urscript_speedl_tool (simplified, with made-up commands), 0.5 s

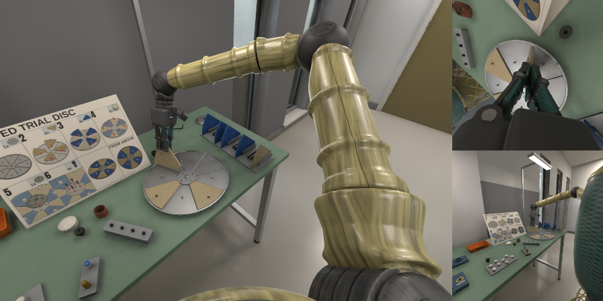R -237 502 610, -13 94 -32, 38 34 86, 6. Base. Head -31 41. Camera 611, 0 65 76, 100 0 0

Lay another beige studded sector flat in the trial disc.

speedl(in_tool([0.000, 0.000, 0.014, 0.01, -0.01, -0.01]), a=5)
rq_move(255)
set_base([0.000, 0.000, 0.000])
set_head([0.00, 0.00])
